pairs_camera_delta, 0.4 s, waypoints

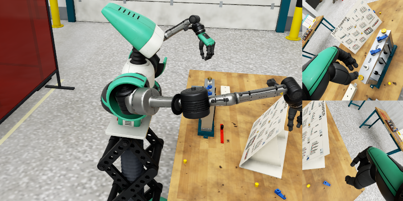R 556 99 1213, -2 87 48, 87 -22 43, 17, tips 15 24 125, 15 69 126, 7 43 74, -10 40 66, -22 39 59. L 308 -247 1795, -1 87 49, -72 -34 61, 8, tips 15 -36 124, 24 -58 125, 6 -58 126, -10 -40 66, -22 -39 59. Base. Camera 1012, 0 -87 -49

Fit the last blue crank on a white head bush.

R: position x=+1 y=-2 z=+4 rotation rx=-0.1 ry=-0.1 rz=+0.0 grip=-1 thumb thumb_x=+0 thumb_y=+1 thumb_z=+0 index index_x=+0 index_y=+0 index_z=+0 middle middle_x=+0 middle_y=+0 middle_z=+0 ring ring_x=+0 ring_y=+0 ring_z=+0 little little_x=+0 little_y=+0 little_z=+0 | L: position x=+1 y=+0 z=+5 rotation rx=-0.2 ry=+0.0 rz=+0.1 grip=+1 thumb thumb_x=+0 thumb_y=-1 thumb_z=+0 index index_x=+0 index_y=+0 index_z=+0 middle middle_x=+0 middle_y=-1 middle_z=+0 ring ring_x=+0 ring_y=+0 ring_z=+0 little little_x=+1 little_y=+0 little_z=-1 | base forward=-1 left=-12 turn_left=+0.0
